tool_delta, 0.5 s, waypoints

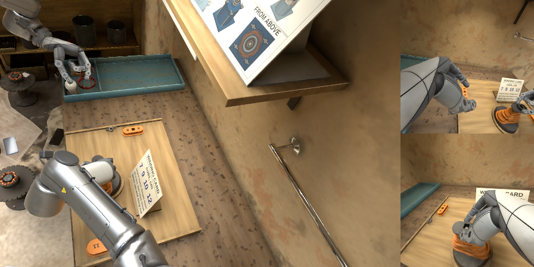R -186 719 432, -24 75 61, 93 0 37, 11, tips 15 31 134, 17 68 135, 7 48 68, -11 47 60. L -298 614 685, 38 64 -67, -87 0 -49, 20, tips 14 -25 134, 16 -76 135, 7 -47 80, -11 -44 71. Camera 1674, 14 76 63, 98 -18 0

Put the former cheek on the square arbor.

R487500515500500500489t502512497i502489497m500500500r500499500 L500500500500500500501t500500500i500500500m500500500r500500500
